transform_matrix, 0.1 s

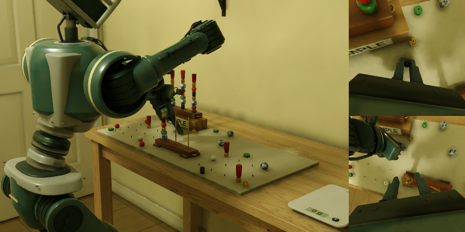R 425 72 143, 46 21 -86, 43 -90 1, 42. L 560 146 29, 43 -25 -87, -51 -86 0, 15. Base. Camera -619 -1265 590, 61 75 -26, 77 -63 -1
right matrix: 0.777 0.434 0.457 0.425 0.380 -0.901 0.209 0.072 0.502 0.012 -0.865 0.143; gripper: 0.042
left matrix: 0.746 -0.512 0.426 0.560 -0.445 -0.859 -0.254 0.146 0.496 0.000 -0.869 0.029; gripper: 0.015
base: 0.000 0.000 0.000

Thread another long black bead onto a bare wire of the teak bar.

right matrix: 0.780 0.426 0.459 0.441 0.374 -0.905 0.205 0.067 0.503 0.012 -0.864 0.163
left matrix: 0.746 -0.513 0.426 0.560 -0.445 -0.859 -0.253 0.146 0.496 -0.001 -0.869 0.033; gripper: 0.010
